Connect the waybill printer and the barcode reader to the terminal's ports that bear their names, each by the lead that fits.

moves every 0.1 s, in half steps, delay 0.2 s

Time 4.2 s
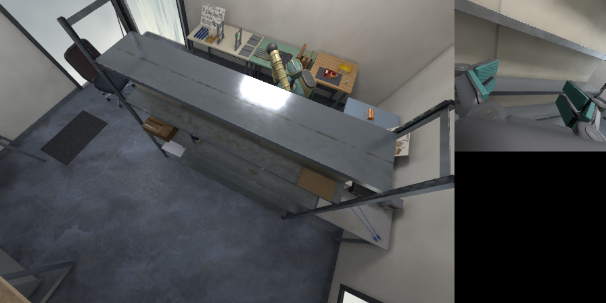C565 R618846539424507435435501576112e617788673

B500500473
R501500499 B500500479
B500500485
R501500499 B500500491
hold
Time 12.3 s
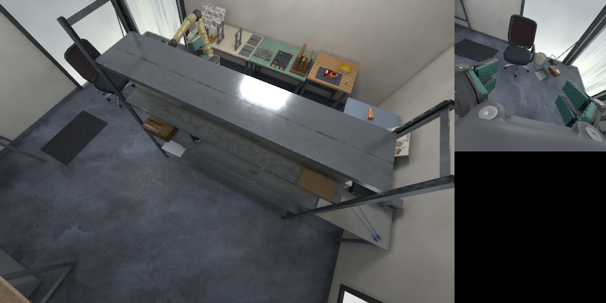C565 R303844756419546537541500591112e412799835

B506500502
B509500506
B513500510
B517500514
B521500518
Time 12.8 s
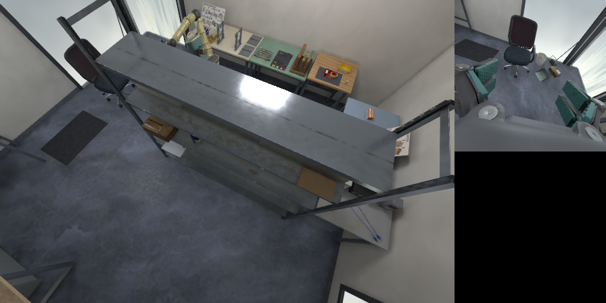C565 R300844756419546536540500591112e409799837

B524500521
R499500499 B528500524
B532501527
B535501529
B538501530
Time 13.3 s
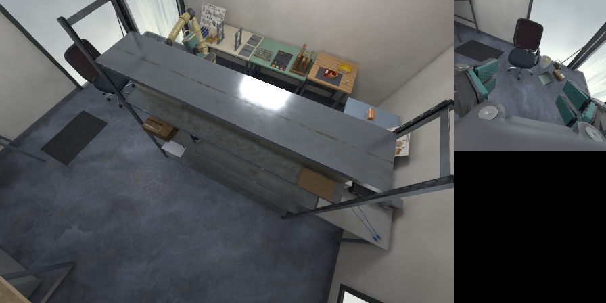C565 R287844754416545530534500594112e392799842

B541501533
B545502536
B548502539
B551502539
B553502541
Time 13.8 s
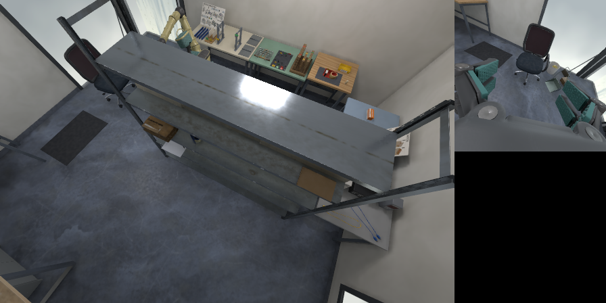C565 R265844749413545520522500597112e359799848

R499500499 B556503544
B559503546
B561503545
B563503547
B565503549
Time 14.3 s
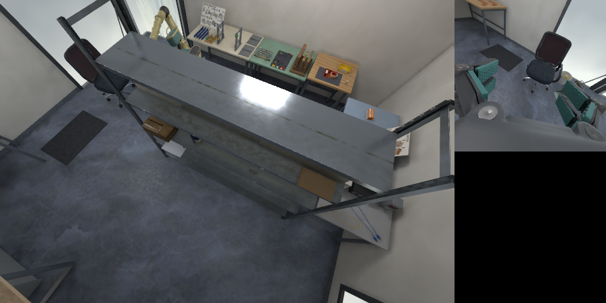C565 R236844737411546506506500600112e314799851

B567503550
B569504552
B570504554
R500500497 B572504553
B573504554
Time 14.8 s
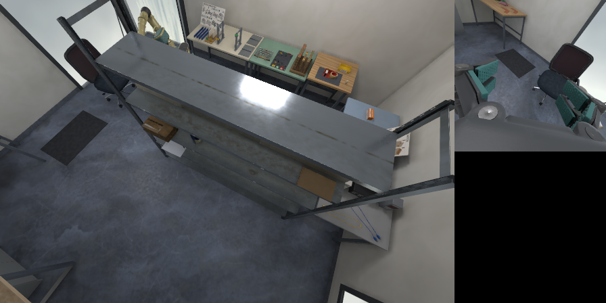C565 R204844718412546488487500599112e259799845

B574504555
B575504556
B575504557
B576505558
B576505558
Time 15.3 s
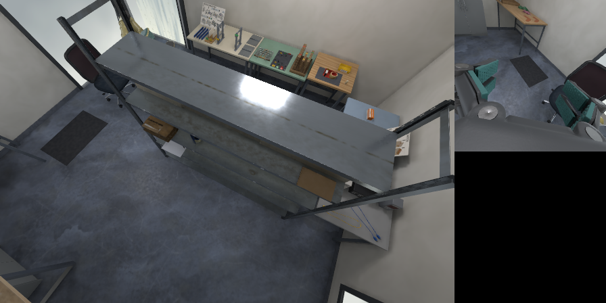C565 R172844687417546468464500593112e190799820

B576504556
R501500499 B577504556
B577505558
B576505558
B575504555
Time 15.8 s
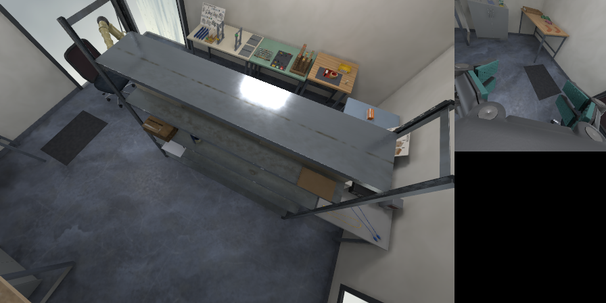C565 R150844655425545452446500584112e147799793

B574504554
B573504555
B572504555
B571504554
B569504552
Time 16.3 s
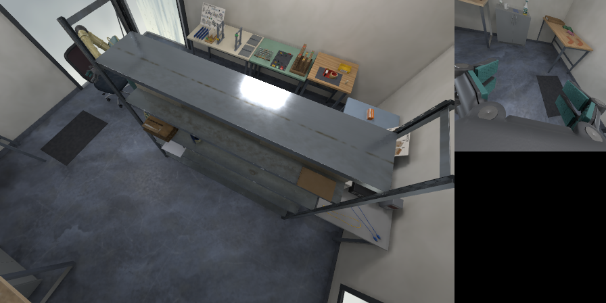C565 R135844616437546437429500571112e102799750

B567504550
B566504548
B564503546
B562503544
B559503543
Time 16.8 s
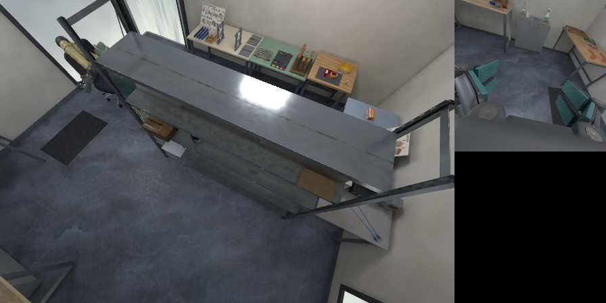C565 R129844578451546426416500555112e069799702

B557503541
B554502538
B552502535
B549502534
R500500500 B546502532
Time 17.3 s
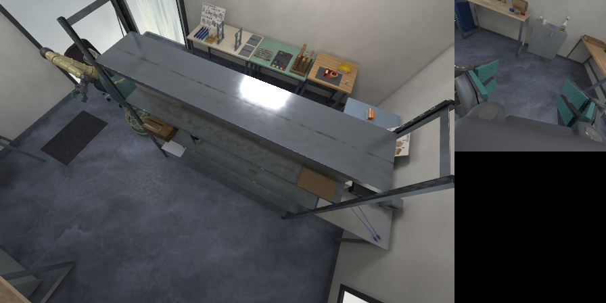C565 R129844546464546419408500540112e049799657

B542501529
B539501527
B536501525
B533501522
B530501519
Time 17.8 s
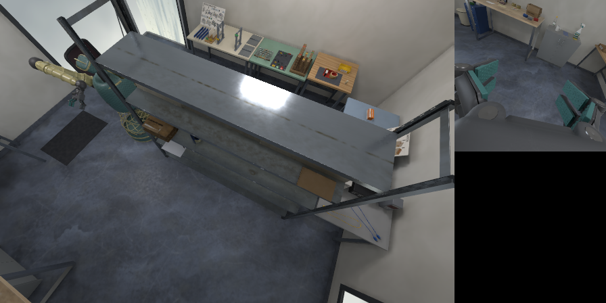C565 R134844522475546415404500528112e039799621

B526500517
B523500514
B519500513
R500500500 B515500511
B511500509
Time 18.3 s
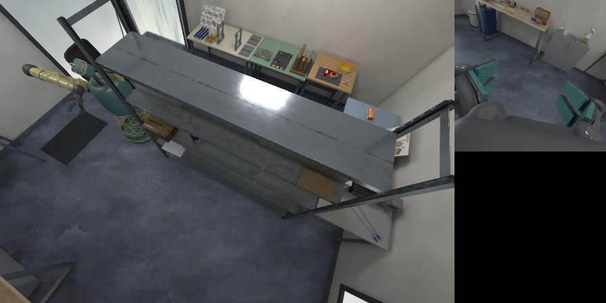C565 R137844508481546413402500521112e036799598

B508500507
hold
hold
hold
hold
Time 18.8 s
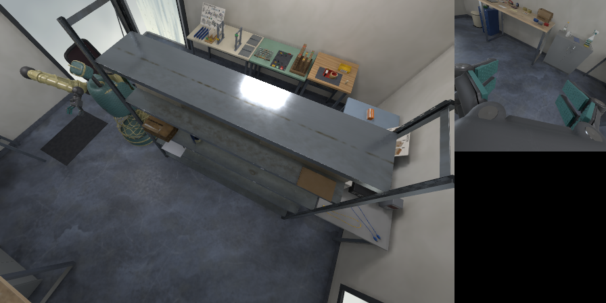C565 R138844503483546413402500519112e034799590

hold
hold
hold
hold
hold
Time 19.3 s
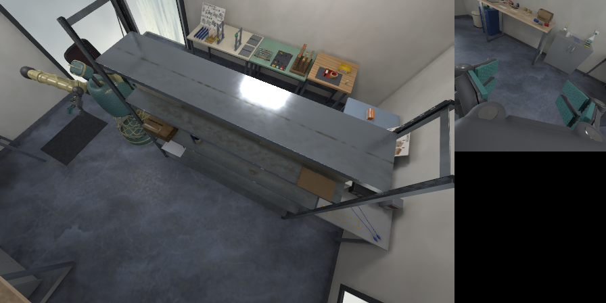C565 R138844503483546413402500519112e035799590

B501500500
B503500501
B506500503
B510500504
B514500505
B517500507
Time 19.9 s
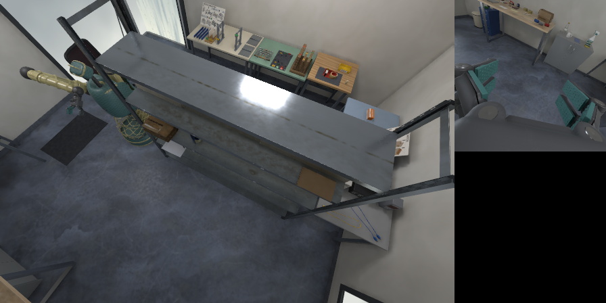C565 R138844502484545412402500518112e034799588

B520500508
B524500509
B527500511
B530500513
B534500515
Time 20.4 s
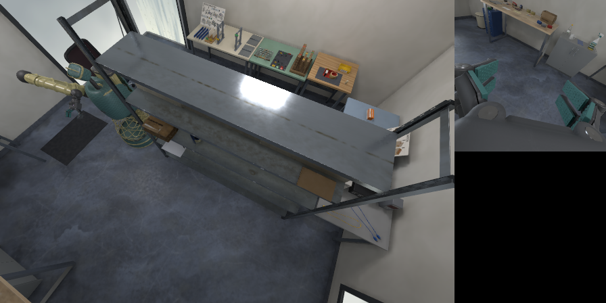C565 R139844493487545412401500515112e032799575

B537500516
B540501518
B543501520
B545501520
R501500499 B548501521
